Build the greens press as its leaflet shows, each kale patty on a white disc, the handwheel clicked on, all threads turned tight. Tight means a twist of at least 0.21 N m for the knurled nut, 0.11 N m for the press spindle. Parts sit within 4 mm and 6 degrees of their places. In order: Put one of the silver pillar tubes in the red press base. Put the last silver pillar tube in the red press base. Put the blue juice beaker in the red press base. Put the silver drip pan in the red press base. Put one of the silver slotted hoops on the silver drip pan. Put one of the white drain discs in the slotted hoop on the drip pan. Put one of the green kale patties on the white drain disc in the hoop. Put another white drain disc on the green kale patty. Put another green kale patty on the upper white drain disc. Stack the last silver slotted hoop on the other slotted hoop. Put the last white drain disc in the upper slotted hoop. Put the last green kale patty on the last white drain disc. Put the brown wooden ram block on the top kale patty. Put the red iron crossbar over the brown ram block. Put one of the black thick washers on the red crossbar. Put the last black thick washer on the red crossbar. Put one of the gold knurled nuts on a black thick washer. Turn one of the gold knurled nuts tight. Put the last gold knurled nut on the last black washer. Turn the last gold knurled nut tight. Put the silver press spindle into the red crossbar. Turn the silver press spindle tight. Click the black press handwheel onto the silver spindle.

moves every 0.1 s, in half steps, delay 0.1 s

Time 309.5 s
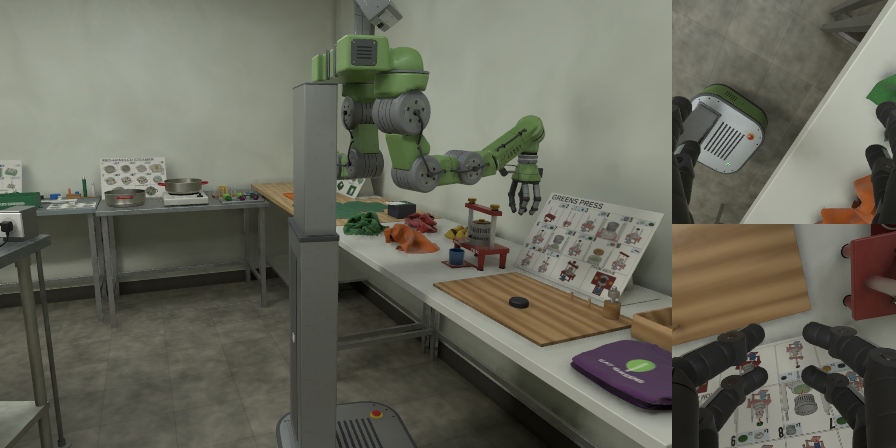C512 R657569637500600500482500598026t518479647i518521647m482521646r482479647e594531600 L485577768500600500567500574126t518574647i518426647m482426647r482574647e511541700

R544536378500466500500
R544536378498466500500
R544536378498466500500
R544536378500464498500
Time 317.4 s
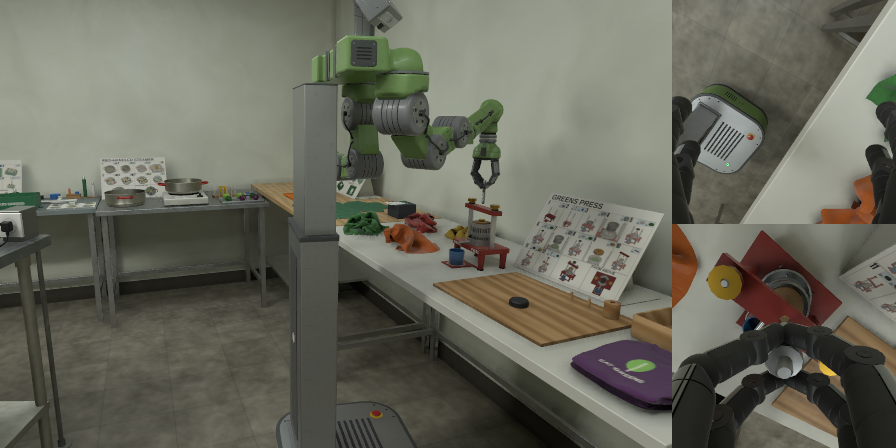C512 R638554689500600499585500447000t519494646i518506646m482506645r482495646e590506629 L485577768500600500567500574126t518574647i518426647m482426647r482574647e511541700

R500498496
hold
R502502498502500500500
R502506498
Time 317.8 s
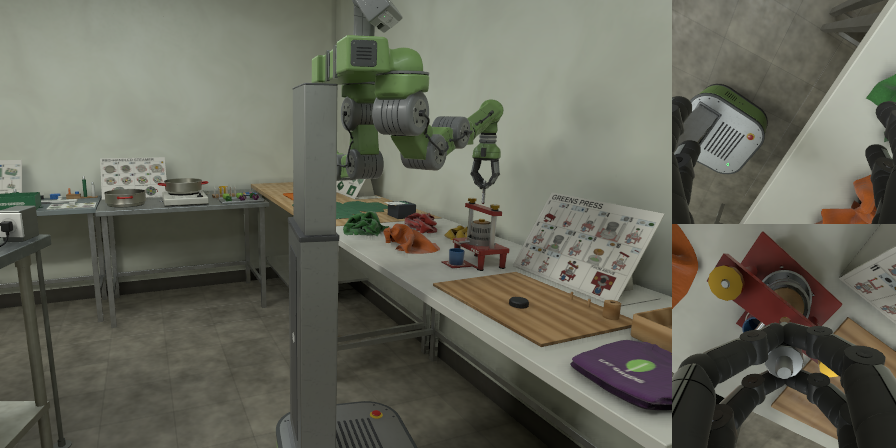C512 R638554689500600500585500447000t519494646i518506646m482506645r482495646e590507629 L485577768500600500567500574126t518574647i518426647m482426647r482574647e511541700

R500510496
R498508496
R498508496
R498510498
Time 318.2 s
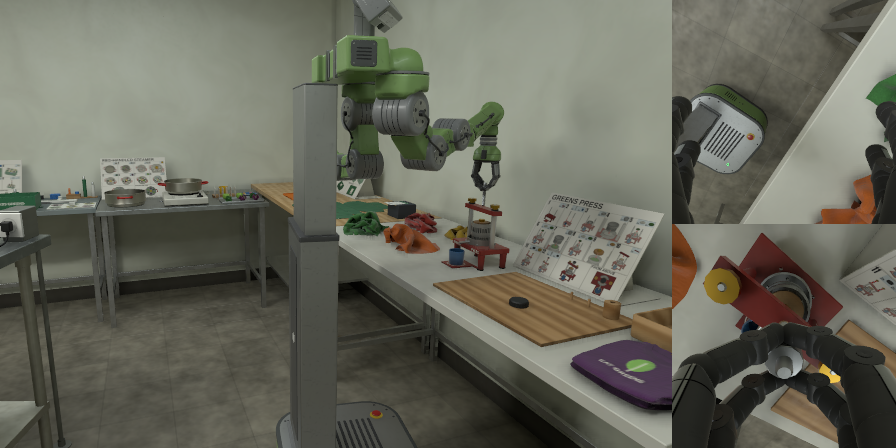C512 R638556689500600500585500447000t519494646i518506646m482506645r482495646e591508629 L485577768500600500567500574126t518574647i518426647m482426647r482574647e511541700

R498510496
R498508496
R498508496
R498510498
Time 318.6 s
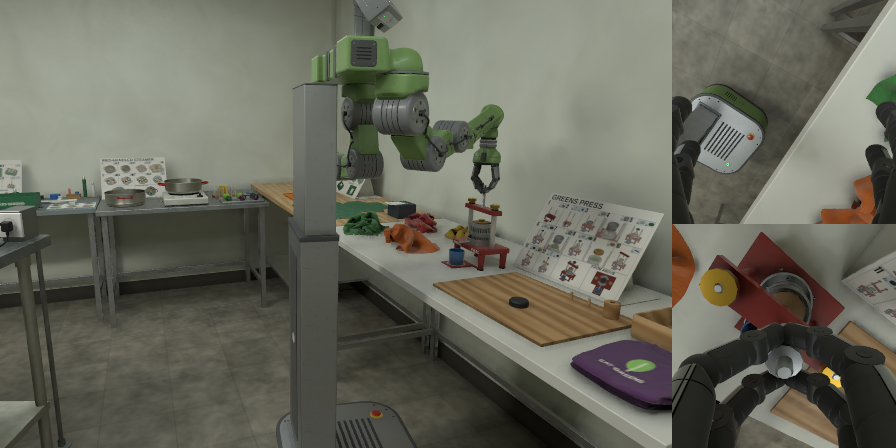C512 R638559689500600500585500447000t519494646i518506646m482506645r482495646e591510629 L485577768500600500567500574126t518574647i518426647m482426647r482574647e511541700

R498508498
R498508496
R498508496
R498508496
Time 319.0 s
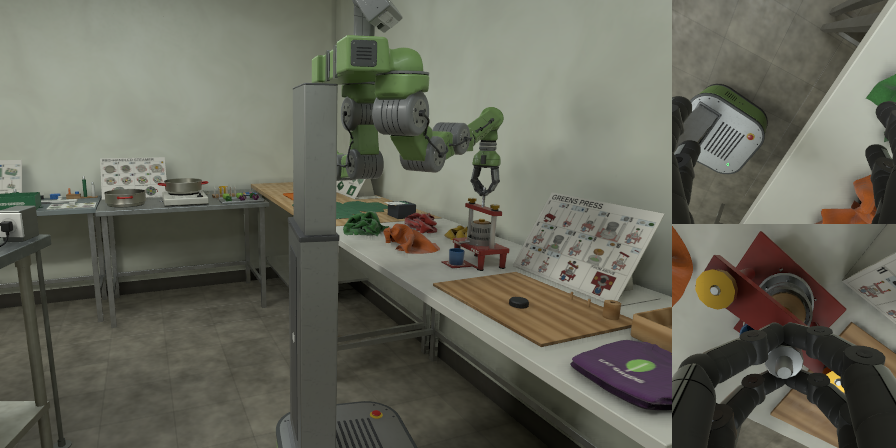C512 R638561689500600500585500447000t519494646i518506646m482506645r482495646e590511629 L485577768500600500567500574126t518574647i518426647m482426647r482574647e511541700

R498508498
R498510498
R498510496
R498508496
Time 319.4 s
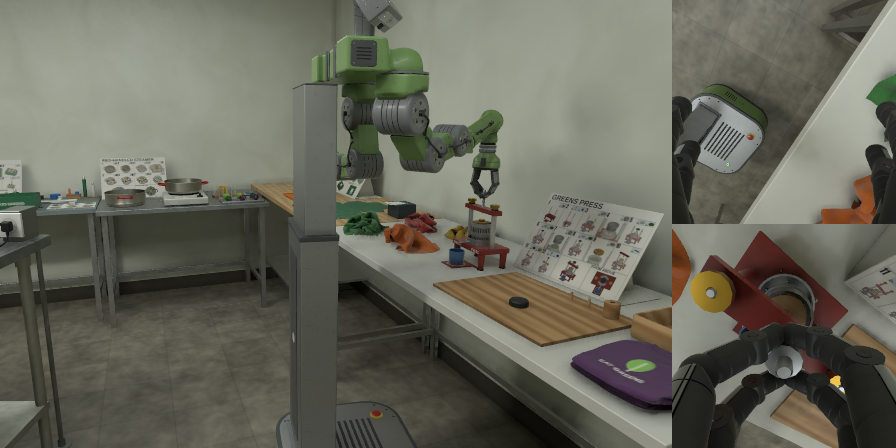C512 R638563689500600500585500447000t519494646i518506646m482506645r482495646e590513629 L485577768500600500567500574126t518574647i518426647m482426647r482574647e511541700

R498508496
R498508498
hold
R498498498
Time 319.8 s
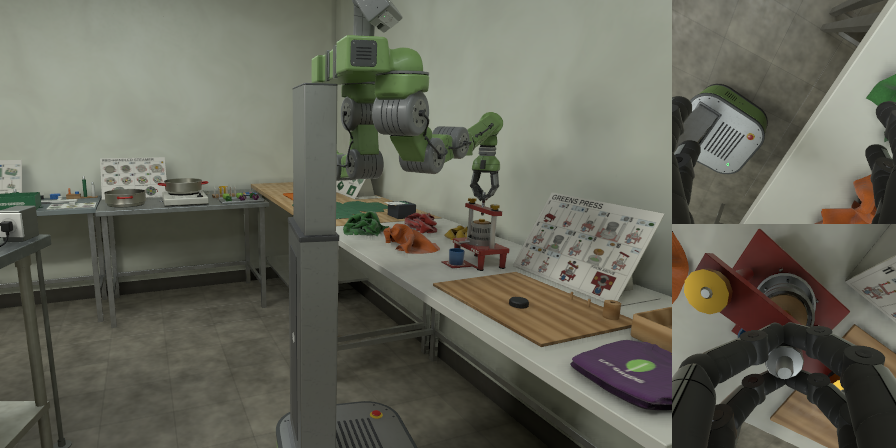C512 R638565689500600500585500447000t519494645i518505646m482506645r482495646e590514629 L484577767500600500567500574126t518574647i518426647m482426647r482574647e511541700

hold
hold
hold
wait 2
R498498498500544500500
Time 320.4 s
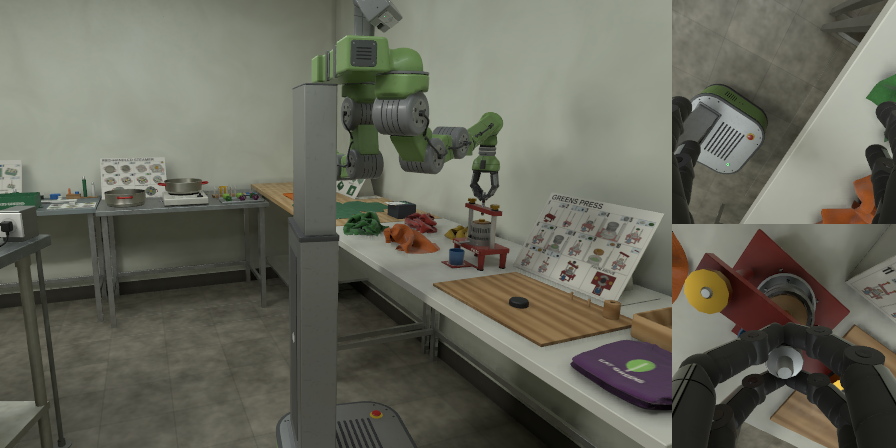C512 R638565689500600500585500447000t519495645i518505646m482506645r482495646e590514629 L485577768500600500567500574126t518574647i518426647m482426647r482574647e511541700

R498498498500588500500
R498498498500610500500
R498498498500612500500
R498498498500612500500
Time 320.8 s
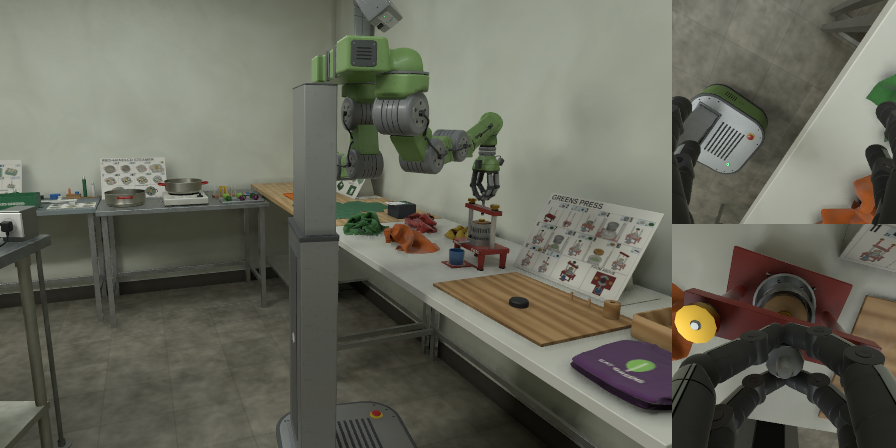C512 R638565689500600500550500413000t519494646i518505646m482507645r482495646e590517629 L485577768500600500567500574126t518574647i518426647m482426647r482574647e511541700

R498498498500612500500
R498498498500614500500
R498498498500614502500
R498498498500612502500
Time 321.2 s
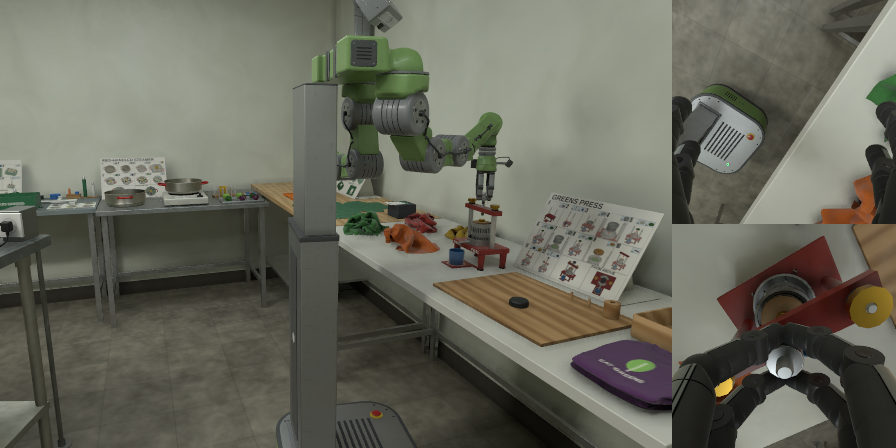C512 R638565689500600500473500404000t519494646i518505646m482507645r482495646e591521630 L485577768500600500567500574126t518574647i518426647m482426647r482574647e511541700

R498498498500612500500
R496498498500612500500
R496498498500612500500
R498498498500612502500
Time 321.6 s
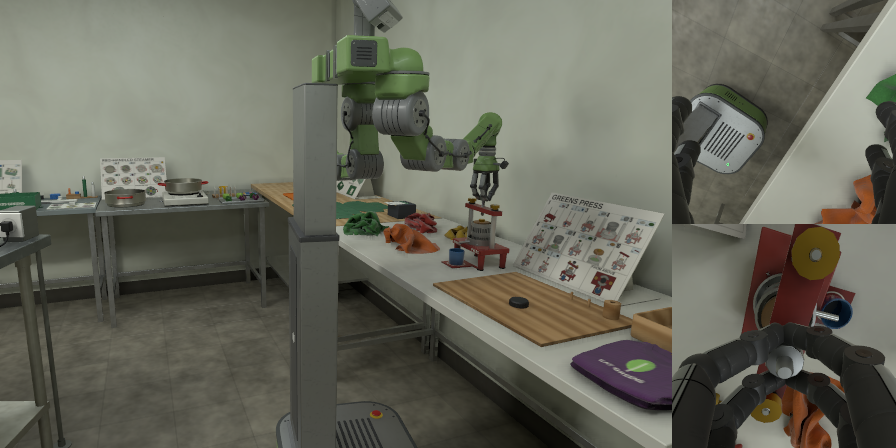C512 R638565689500600500412500453000t519494646i518505646m482507645r482495646e591524630 L485577768500600500567500574126t518574647i518426647m482426647r482574647e511541700

R498498498500612500500
R498498498500612500500
R496498498502610500500
R498498498502612500500
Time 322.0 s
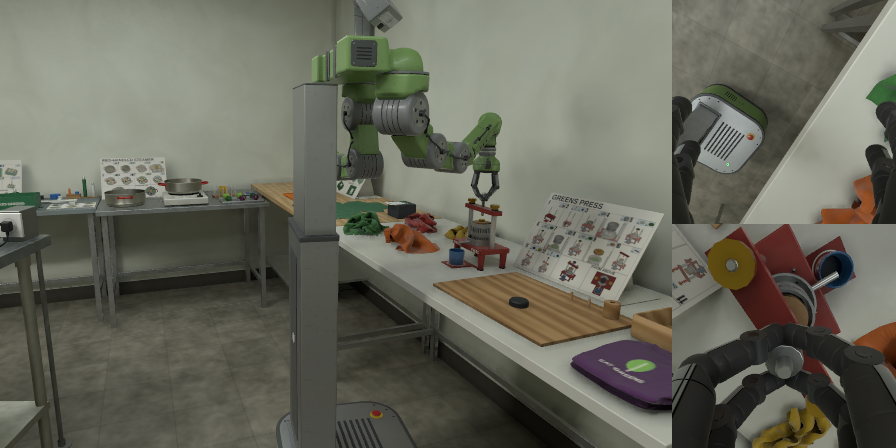C512 R638565688500600500404500530000t519494646i518505646m482506645r482495646e592526631 L485577768500600500567500574126t518574647i518426647m482426647r482574647e511541700

R498498498502612500500
R498498498500612500500
R498498498500612500500
R498498498500612500500
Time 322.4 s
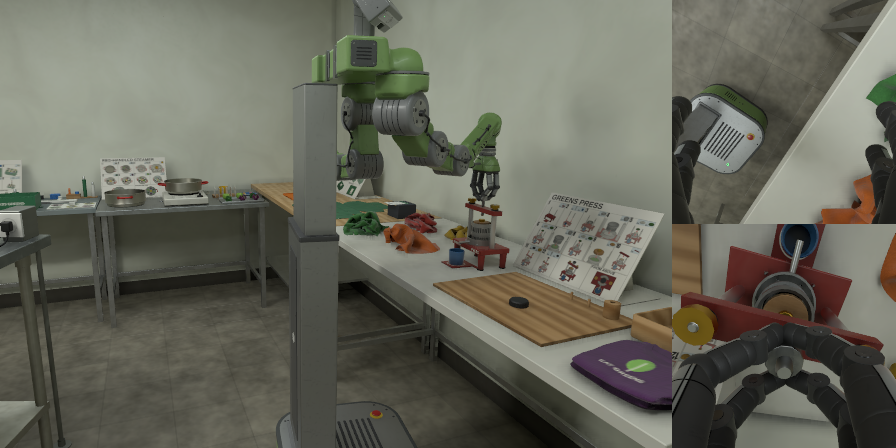C512 R638566688500600500454500589000t519494646i518505646m482506645r482495646e592528631 L485577768500600500567500574126t518574647i518426647m482426647r482574647e511541700

R498498498502612500500
R498498498502612500500
R498498498502612500500
R498498498500612500500
